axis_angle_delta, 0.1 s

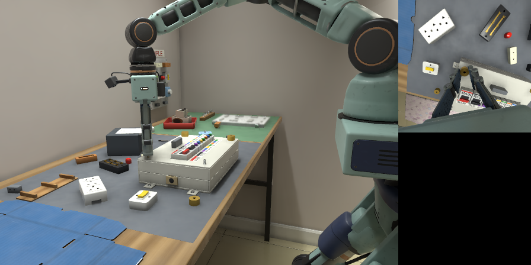R 554 76 879, -1 1 -100, 54 -84 -1, 23. Base. Camera 157 722 1093, 35 -91 -23, -93 -36 -2

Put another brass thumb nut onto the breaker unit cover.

position: 0.0 0.0 -0.2; gripper: 1.2
base: 0.0 0.0 0.0
